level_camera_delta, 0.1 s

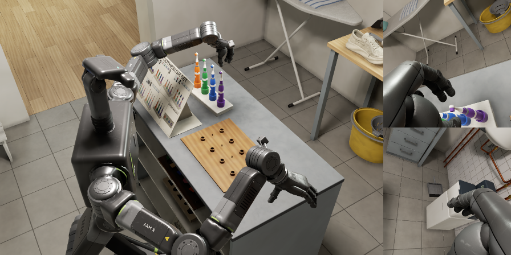R 271 1009 763, 0 100 0, 100 0 4, 96, tips 15 -12 123, 21 106 124, 4 106 125, -13 107 122, -28 104 102. L 122 1060 1578, -3 100 1, -64 -1 -77, 31, tips 15 -24 124, 24 -69 126, 6 -69 125, -10 -40 66, -21 -39 60. Base. Camera 1398, -2 68 73, 100 3 0

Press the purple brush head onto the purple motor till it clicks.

R500500500500500500500 L501483483500518499500t500501500i500500500m500499500r500500500l501500499 B500500500
